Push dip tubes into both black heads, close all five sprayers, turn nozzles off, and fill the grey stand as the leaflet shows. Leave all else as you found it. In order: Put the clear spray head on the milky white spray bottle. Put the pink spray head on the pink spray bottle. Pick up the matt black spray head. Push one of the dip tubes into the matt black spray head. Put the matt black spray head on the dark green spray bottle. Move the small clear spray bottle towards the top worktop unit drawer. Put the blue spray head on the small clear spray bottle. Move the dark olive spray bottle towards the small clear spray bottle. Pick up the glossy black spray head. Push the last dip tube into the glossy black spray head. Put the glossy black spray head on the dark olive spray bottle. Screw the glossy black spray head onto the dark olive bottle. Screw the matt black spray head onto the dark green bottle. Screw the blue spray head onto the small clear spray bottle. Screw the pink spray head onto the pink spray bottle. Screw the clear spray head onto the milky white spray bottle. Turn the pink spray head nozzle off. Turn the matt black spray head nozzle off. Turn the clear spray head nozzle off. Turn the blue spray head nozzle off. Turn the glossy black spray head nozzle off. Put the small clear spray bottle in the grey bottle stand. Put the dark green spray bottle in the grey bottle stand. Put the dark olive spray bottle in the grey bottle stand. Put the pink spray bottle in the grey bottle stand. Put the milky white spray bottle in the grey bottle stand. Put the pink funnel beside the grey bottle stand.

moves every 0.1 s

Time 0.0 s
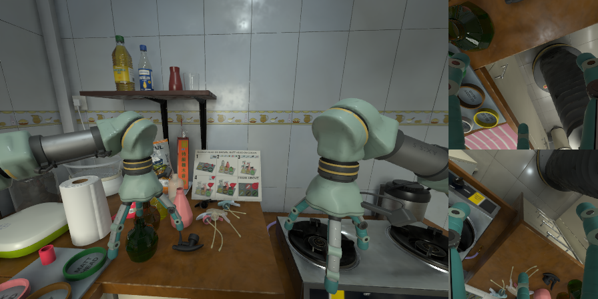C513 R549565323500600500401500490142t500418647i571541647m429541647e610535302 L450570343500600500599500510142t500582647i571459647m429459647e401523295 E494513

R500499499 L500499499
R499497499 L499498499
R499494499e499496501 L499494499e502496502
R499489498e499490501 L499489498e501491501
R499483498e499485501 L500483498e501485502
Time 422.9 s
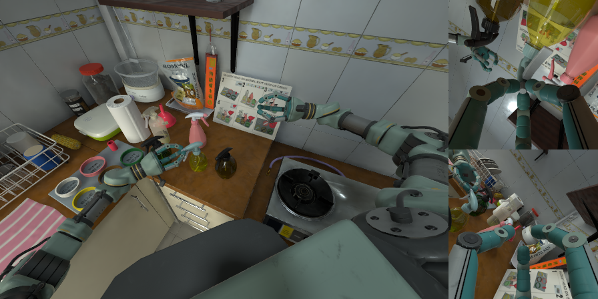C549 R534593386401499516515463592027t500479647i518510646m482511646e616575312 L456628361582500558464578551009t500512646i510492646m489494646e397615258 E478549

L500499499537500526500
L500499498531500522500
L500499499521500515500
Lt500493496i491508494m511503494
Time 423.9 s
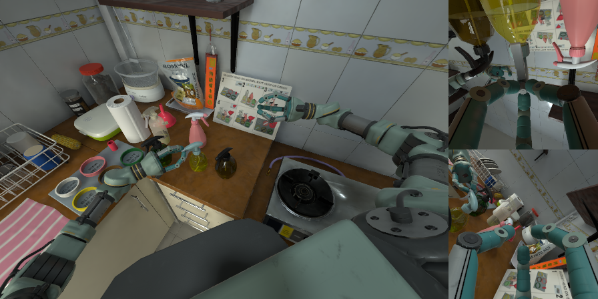C549 R534593386401499516515463592027t500479647i518510646m482511646e616575312 L456628361581500558446538575009t500512646i509492646m488495646e399617257 E478549

Lt500501500i501499500m499499500
Lt500503499i502499499m498499499
L500498498t500504499i504499499m497498499
L500498498501500500500t500506500i506498500m495496500
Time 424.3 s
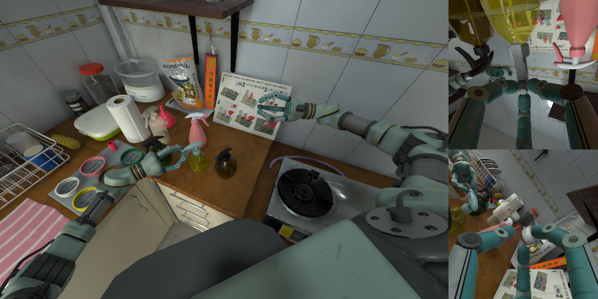C549 R534593386401499516515463592027t500479647i518510646m482511646e616575312 L456628361581500558446538575013t500514646i510490646m486494646e399617257 E478549

Lt500505501i506499501
Lt500504501i505500501m498497501
hold
hold
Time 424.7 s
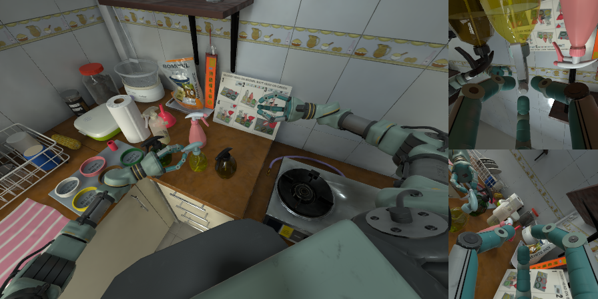C549 R534593386401499516515463592027t500479647i518510646m482511646e616575312 L456628361581500558446537576025t500521646i517489646m482490647e400617257 E478549

L488498490t500503500i503499500m498499500
L480498482498499498500
L483498478490498493500
L497498479482497486500
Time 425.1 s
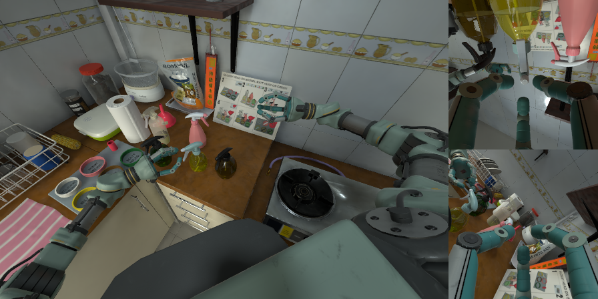C549 R534593386401499516515463592027t500479647i518510646m482511646e616575312 L452628356581500559447544572030t500523646i520489646m480489647e396617253 E478549

L511498483476496481500
L519498485473495479500
L521498487472495478500
L522498487472495477500
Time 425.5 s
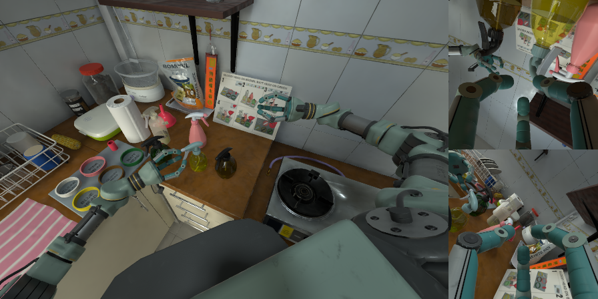C549 R534593386401499516515463592027t500479647i518510646m482511646e616575312 L457628352578500563456572554030t500523646i520488647m480489647e394618247 E478549

L522498487473495477500
L522498487473495476500
L522498487474495476500
L522498487474495475500
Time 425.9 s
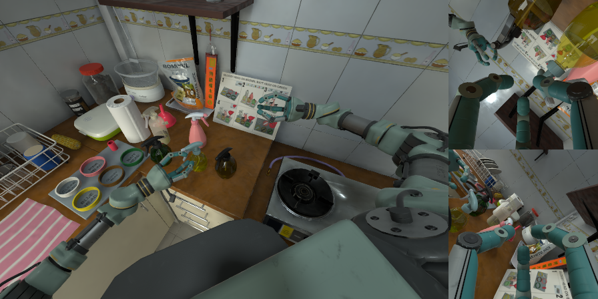C549 R534593386401499516515463592027t500479647i518510646m482511646e616575312 L464628349574500568477594525030t500523646i520488647m480489647e392619245 E478549

L522498487475495475500
L522498487475495475500
L522498487475495475500
L522498487475495474500
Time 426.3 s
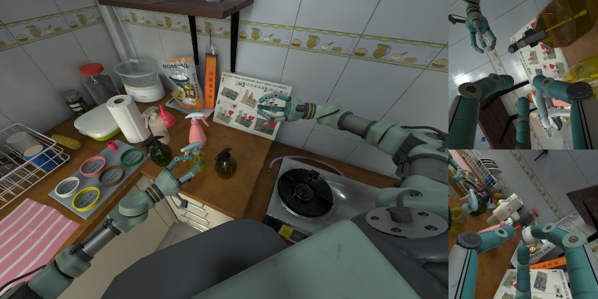C549 R534593386401499516515463592027t500479647i518510646m482511646e616575312 L473627345569500572509599492030t500523646i520488647m480489647e393619243 E478549

L522498487476495474500
L522498487476495473500
L522498487477495473500
L521498488479495474500
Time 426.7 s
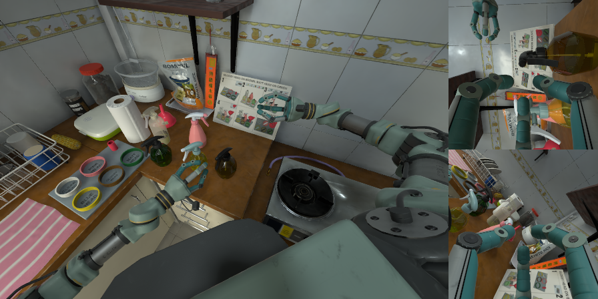C549 R534593386401499516515463592027t500479647i518510646m482511646e616575312 L480627341564500576539586467030t500523646i520488647m480489647e396623242 E478549

L514498491485497482500
hold
hold
hold
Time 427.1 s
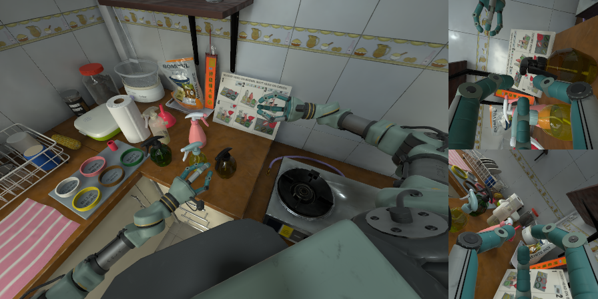C549 R534593386401499516515463592027t500479647i518510646m482511646e615575312 L483627340563500578550577459030t500523646i520488647m480489647e399626240 E478549

hold
hold
L508499507500499500500
L516499515500498500500
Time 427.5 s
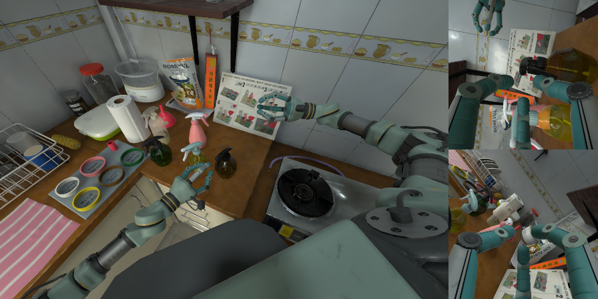C549 R534593386401499516515463592027t500479647i518510646m482511646e616575312 L484627341563500578550577460030t500523646i520488647m480489647e400626241 E478549

L521498521
L519498521
L514498518500499500500
L510499512
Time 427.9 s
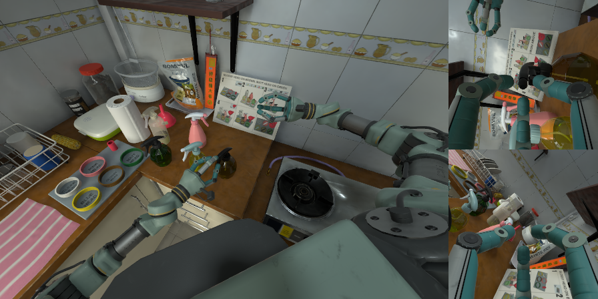C549 R534593386401499516515463592027t500479647i518510646m482511646e615575312 L490627348561500579551577460030t500523646i520488647m480489647e407627247 E478549

L505499506
hold
hold
L500498499
hold
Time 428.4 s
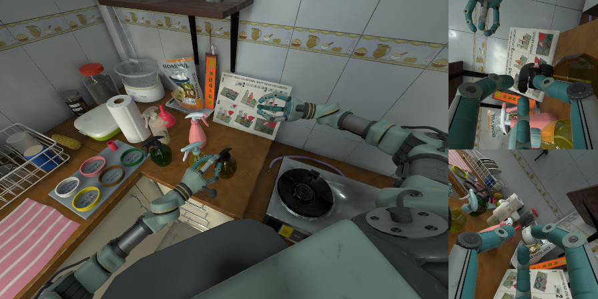C549 R534593386401499516515463592027t500479647i518510646m482511646e616575312 L491627349561500579551577460030t500523646i520488647m480489647e409627249 E478549

hold
L500498499t500499500i499501500m502501500
L501498499t500496499i495503498m506503498
Lt500497500i497501500m503501500
Li498501499m502501499
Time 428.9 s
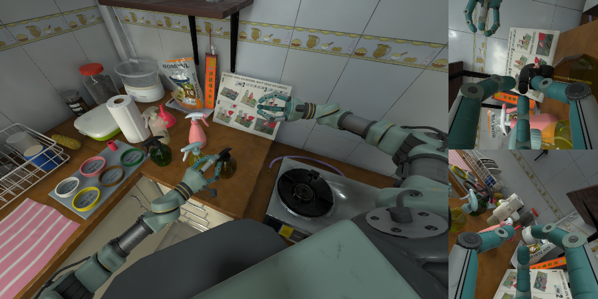C549 R534593386401499516515463592027t500479647i518510646m482511646e615575312 L491627349561500579551577460024t500521646i518490646m483490646e409627249 E478549

Lt500496499i495503498m505503498
Lt500499500i500501500m501500500
Lt500497499i497502499m504502499
Lt500501500i501499501m499499501
Lt500499501i500500502m500500502
Lt500497501i499501502m501501502
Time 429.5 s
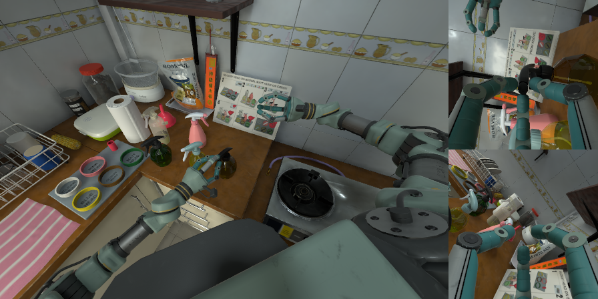C549 R534593386401499516515463592027t500479647i518510646m482511646e615575312 L491627349561500579551577460019t500518646i515491646m486492646e409627249 E478549

Li497502501m503502501
L499499499t500495500i495503500m505503500
Lt500495500i495503499m505503499
Lt500495500i495503499m501501499
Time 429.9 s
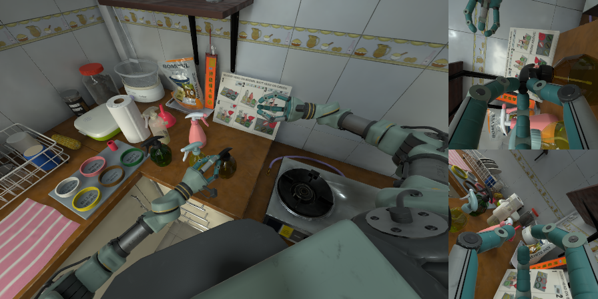C549 R534593386401499516515463592027t500479647i518510646m482511646e615575312 L491627349561500579551576460011t500513647i512493647m489493648e409627249 E478549

Lt500498499i496502498m504503498
Lt500495497i492504496m509505495
Lt500495496i491505495m510506494
Li492505495
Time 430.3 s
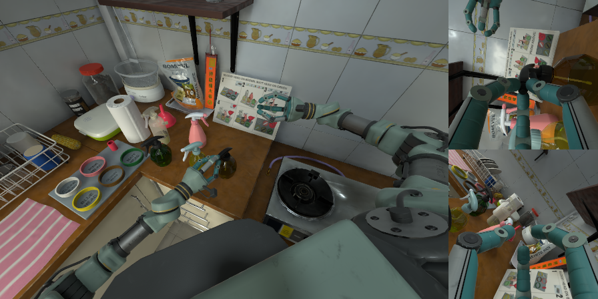C549 R534593386401499516515463592027t500479647i518510646m482511646e615575312 L491627350561500579551576460010t500513647i511494647m489494647e409627249 E478549

Lm509505495
hold
Li493504496
hold
Lt500493497i491505495m510506495
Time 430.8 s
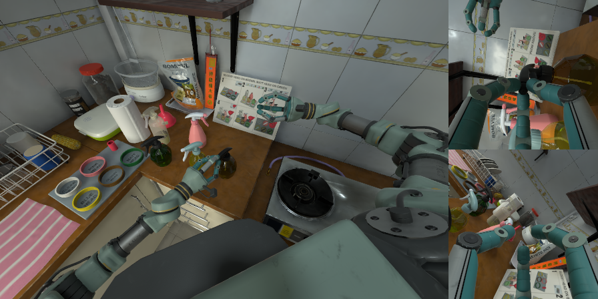C549 R534593386401499516515463592027t500479647i518510646m482511646e615575312 L491627350561500579551576460010t500513646i511494646m489494647e409627249 E478549

Lt500492496i490505494m511507494
L499499498502500502500t500491496i489506494m512507494
L499499498511500513500e498496505
L500499499522500527500
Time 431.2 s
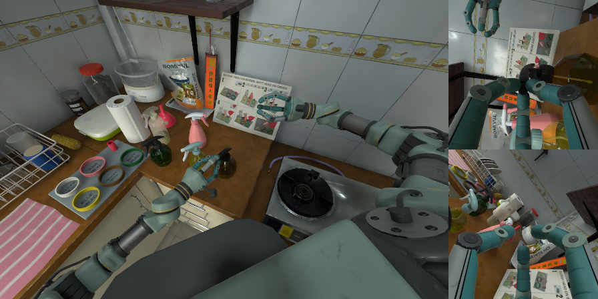C549 R534593386401499516515463592027t500479647i518510646m482511646e615575312 L491627349561500579548580463009t500512646i511494646m490494647e409627250 E478549

L500499499531500539500m512507493
L500499499535500546500
L499499498537500549500
L499498498538500549500
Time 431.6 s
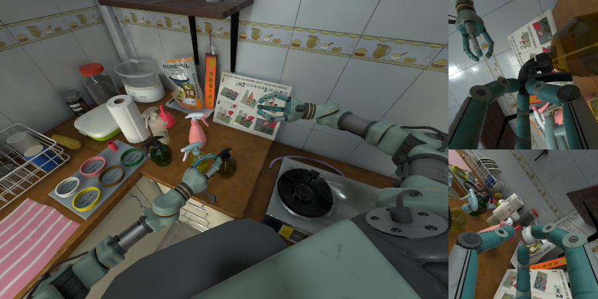C549 R534593386401499516515463592027t500479647i518510646m482511646e615575312 L491627350561500579502600498008t500512646i511494646m489494647e406624252 E478549

L499499498538500549500
L500499499537500547500e488482518
L500498499534500544500
L500499499531500540500
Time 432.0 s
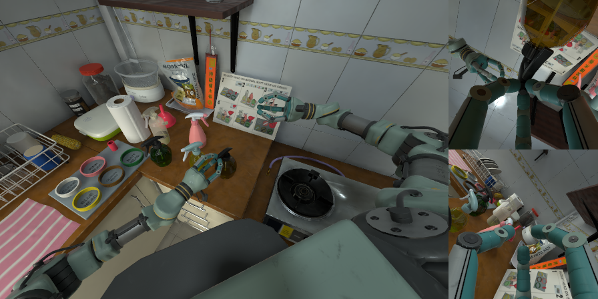C549 R534593386401499516515463592027t500479647i518510646m482511646e615575312 L491627350561500579450578539008t500512646i511494646m489494647e402619258 E478549

L499499498527500536500
L499499498523500530500t500495498i493505496m509504495
L499499498516500520500i492506496m511504495
Li494506496m510502495
